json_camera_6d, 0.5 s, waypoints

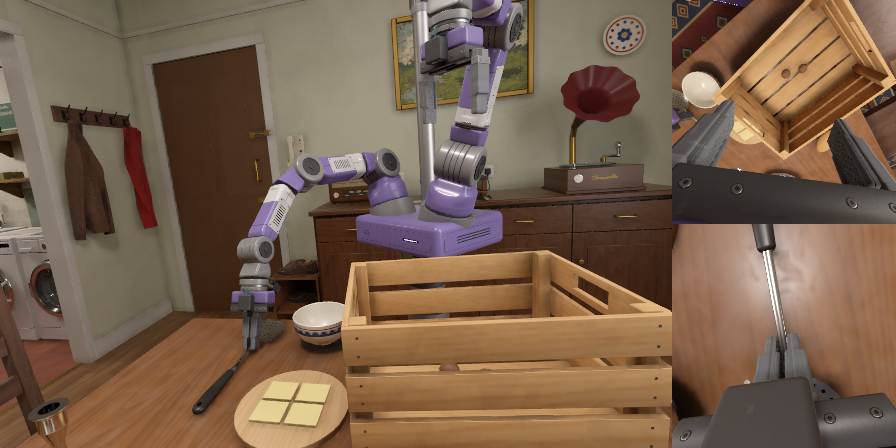R -202 286 816, 0 98 -20, -97 5 24, 8. L 203 -195 595, 9 98 17, 53 10 -84, 94. Camera 418, -9 -98 -17
{"right": {"position": [-0.202, 0.286, 0.816], "rotation": [-0.246, -0.193, -0.950, -0.969, 0.049, 0.240], "gripper": 0.008}, "left": {"position": [0.203, -0.195, 0.595], "rotation": [0.842, -0.168, 0.512, 0.531, 0.096, -0.842], "gripper": 0.094}}

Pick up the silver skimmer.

{"right": {"position": [-0.206, 0.242, 0.808], "rotation": [-0.247, -0.194, -0.950, -0.969, 0.048, 0.242], "gripper": 0.000}, "left": {"position": [0.148, -0.170, 0.626], "rotation": [0.979, -0.054, 0.196, 0.202, 0.161, -0.966], "gripper": 0.074}}
